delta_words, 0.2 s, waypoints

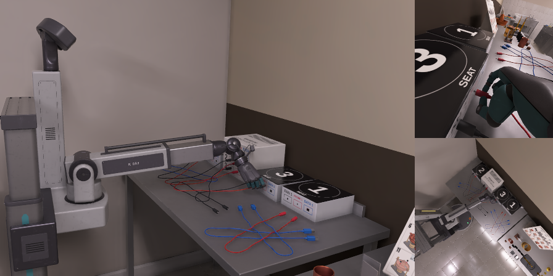R 257 652 1714, 35 91 21, 40 5 -91, 0, tips 17 36 104, 22 58 104, 7 33 70, -8 29 64, -17 31 56. Base. Camera 683, 1 24 97, 100 -3 0

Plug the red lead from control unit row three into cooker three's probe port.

R right 4 down 1 away 3 tipaway 0 open 1t503516489i501484489m500500499r500500499l501500501 B500500500
